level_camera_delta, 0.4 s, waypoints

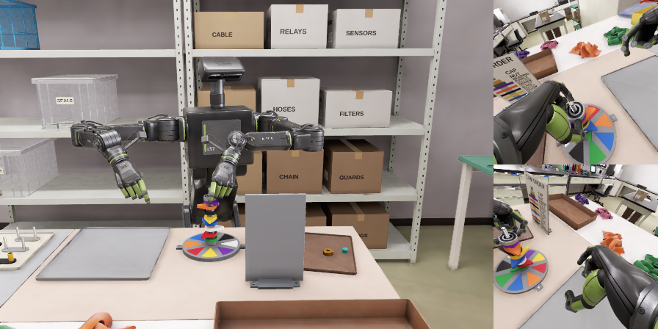R -325 440 1205, 34 93 15, 42 0 -91, 40, tips 15 9 115, 15 85 116, 6 44 74, -10 40 66, -21 39 60. L -126 466 1257, -38 93 -1, 0 1 100, 23, tips 16 -21 107, 17 -72 108, 7 -45 63, -11 -42 56, -22 -41 51. Base. Camera 642, 0 26 96, 100 0 0

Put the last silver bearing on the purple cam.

R500501500500500500499t500500500i500499501m500500500r500500500l500500500 L500494500500500500507t498506501i499494500m500500501r501500500l500500500 B500500500
